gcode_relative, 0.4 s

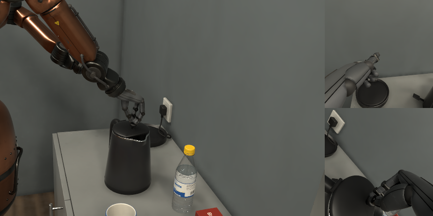R 545 -174 239, 9 1 -100, 100 0 9, 0, tips 12 33 104, 18 40 105, 4 41 105, -10 42 102. L 515 119 233, 21 -76 -62, -98 -21 -7, 0, tips 54 -80 67, 20 -68 88, 4 -70 93, -11 -66 89. Camera 237 -1158 725, 35 85 -39, 94 -34 9

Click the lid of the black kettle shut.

T1 G91 G1 X0.3 Y-3.2 Z2.3
T1 M100 (thumb) 2.5 23.5 -14.6
T1 M100 (index) -0.9 -13.6 -7.6
T1 M100 (middle) 1.0 -8.4 -3.9
T2 G91 G1 X-0.6 Y-39.4 Z-30.5 A-14.2 B-2.4 C3.0 S0.0
